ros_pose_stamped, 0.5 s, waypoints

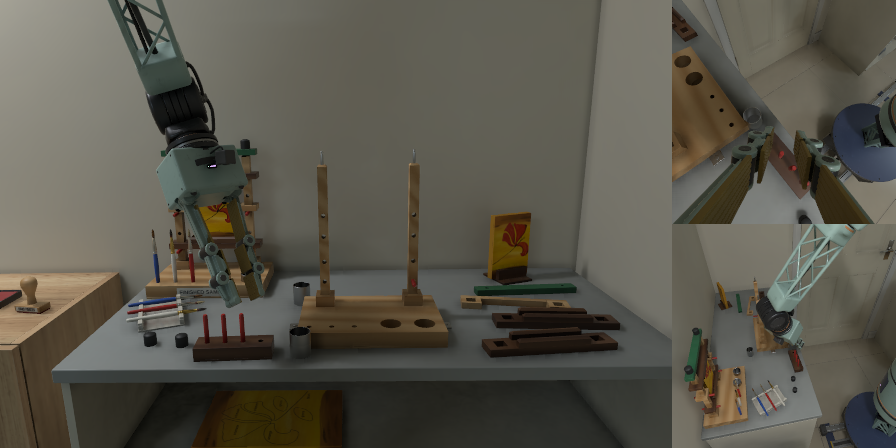R 587 185 121, -4 -50 -87, -100 8 0, 32. Base. Camera 133 -440 402, 72 65 -23, 67 -74 -2
pose: {position: {x: 0.5874, y: 0.1850, z: 0.1212}, orientation: {x: 0.657, y: -0.709, z: 0.175, w: 0.189}}
gripper: {position: 0.0325}
base: {forward: 0.0000, left: 0.0000, turn_left: 0.000}

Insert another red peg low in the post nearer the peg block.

pose: {position: {x: 0.5868, y: 0.1850, z: 0.0817}, orientation: {x: 0.657, y: -0.708, z: 0.176, w: 0.190}}
